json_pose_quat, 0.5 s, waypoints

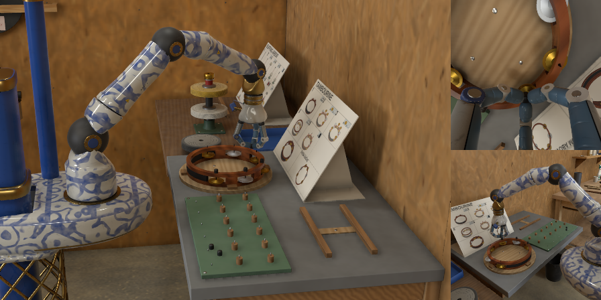R 572 181 948, 0 -1 -100, 100 3 -1, 7, tips 0 -12 132, 10 6 132, -10 6 132. Base. Camera 71 -1758 1705, 19 91 -36, 98 -21 0
{"arm": {"position": [0.572, 0.181, 0.948], "rotation": [0.001, 0.697, 0.717, -0.004], "gripper": 0.007, "thumb": [0.000, -0.012, 0.132], "index": [0.010, 0.006, 0.132], "middle": [-0.010, 0.006, 0.132]}, "base": [0.000, 0.000, 0.000]}

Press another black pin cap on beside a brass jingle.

{"arm": {"position": [0.601, 0.239, 0.941], "rotation": [0.003, 0.696, 0.718, -0.001], "gripper": 0.000, "thumb": [0.000, -0.008, 0.129], "index": [0.005, 0.003, 0.128], "middle": [-0.005, 0.003, 0.128]}}
